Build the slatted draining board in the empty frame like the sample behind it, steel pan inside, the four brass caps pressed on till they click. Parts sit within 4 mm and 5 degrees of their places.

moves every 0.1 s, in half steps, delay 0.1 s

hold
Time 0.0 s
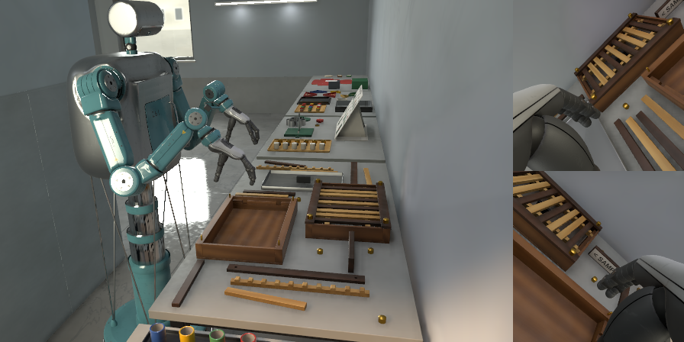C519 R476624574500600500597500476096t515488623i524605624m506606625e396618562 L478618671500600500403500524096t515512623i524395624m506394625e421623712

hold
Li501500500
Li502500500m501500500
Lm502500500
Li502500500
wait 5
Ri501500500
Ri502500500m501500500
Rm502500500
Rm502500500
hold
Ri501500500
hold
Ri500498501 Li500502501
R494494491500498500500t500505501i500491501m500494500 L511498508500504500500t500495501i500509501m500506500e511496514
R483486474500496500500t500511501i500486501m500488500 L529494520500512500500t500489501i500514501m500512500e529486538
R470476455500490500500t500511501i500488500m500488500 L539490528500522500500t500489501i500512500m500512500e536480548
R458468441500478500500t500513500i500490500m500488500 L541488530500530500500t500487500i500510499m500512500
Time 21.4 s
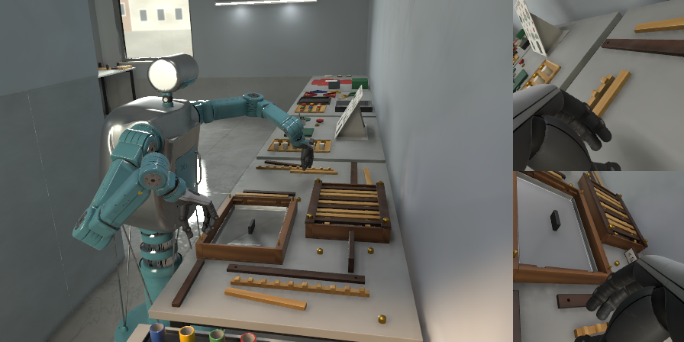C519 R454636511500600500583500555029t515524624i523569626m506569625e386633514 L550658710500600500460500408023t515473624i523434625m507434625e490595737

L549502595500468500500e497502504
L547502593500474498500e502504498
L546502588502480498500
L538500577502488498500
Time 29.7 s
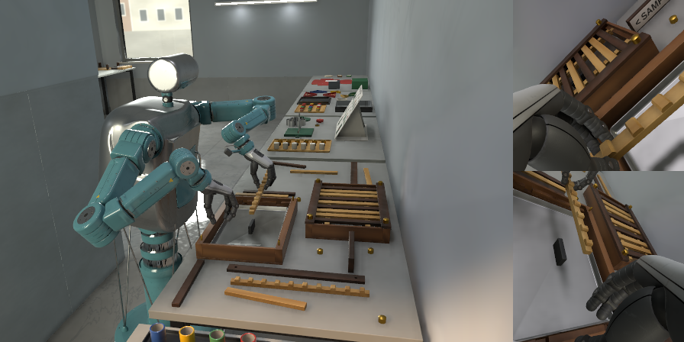C519 R466642544500600500583500555030t515524624i523569626m506569625e388630511 L498648624500600500402500520011t515468624i524442625m506442625e502592696

B503492500
B507479500
Lt501484495 B512464501
B516454501
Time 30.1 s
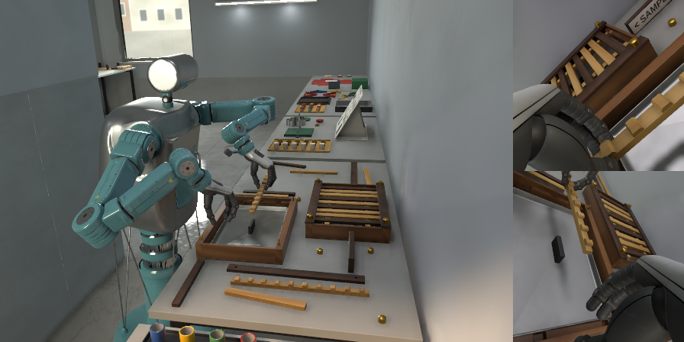C519 R467642538500600500583500555030t515524624i523569626m506569625e389630502 L499648618500600500402500520011t515468624i524442625m506442625e503592687

B517450501
B517452501
B515458501
B510469501
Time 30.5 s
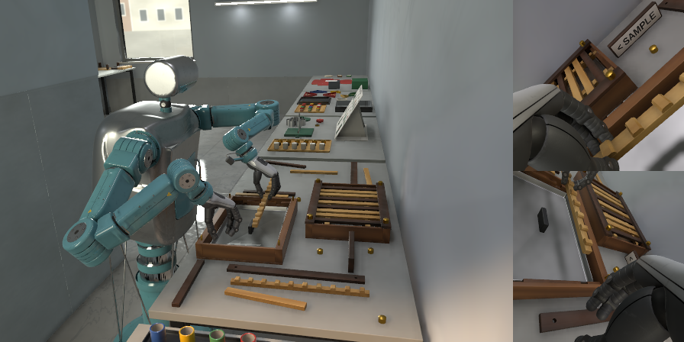C519 R470642512500600500583500555030t515524624i523569626m506569625e393630480 L502649593500600501402500520011t514468624i524442625m506442625e506592665

B505484501
hold
hold
hold
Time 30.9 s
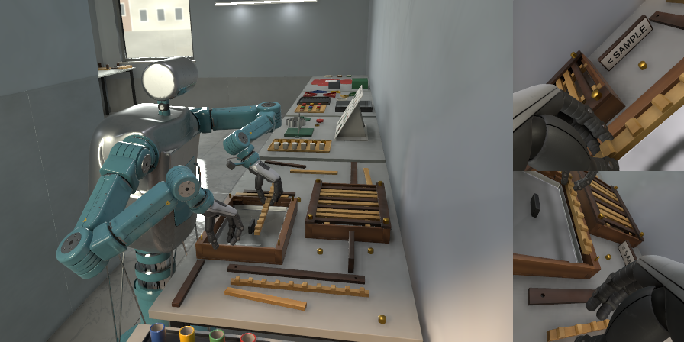C519 R471642508500600500583500556030t515524624i523569626m506569625e393630476 L503648589500600500402500519011t514468624i524442625m506442625e506592661

hold
hold
R500500500
hold
hold
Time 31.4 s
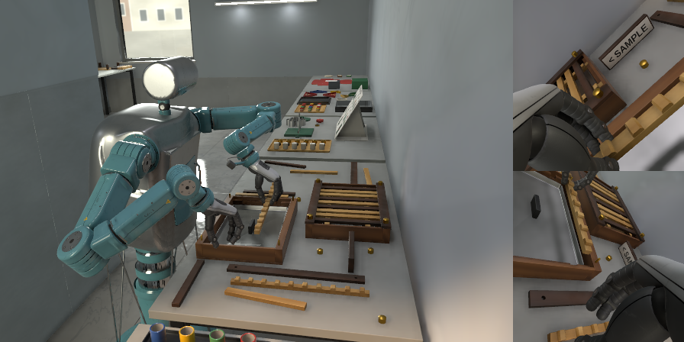C519 R471642508500600500583500556030t515524624i523569626m506569625e393630476 L503648589500600500402500520011t514468624i524442625m506442625e506592661

L498518498
L498534498
L498540498
L498536498
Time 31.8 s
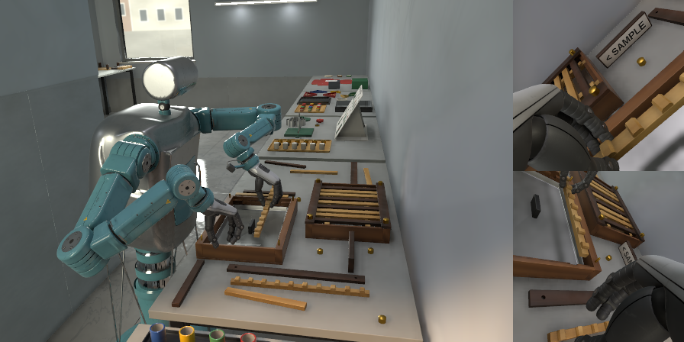C519 R471642508500600500583500556030t515524624i523569626m506569625e393630476 L502653589500600501402500520011t514468624i524442625m506442625e506596660

L500522500
L500508500
hold
hold
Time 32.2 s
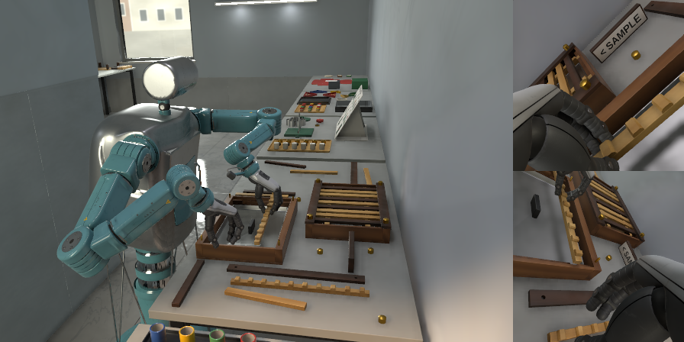C519 R471642508500600500583500556030t515524624i523569626m506569625e393630476 L502657588500600500402500520011t514468624i524442625m506442625e506598660

L502498502496502501500
L504498503494504501500
L504506503
L500514500498502502500
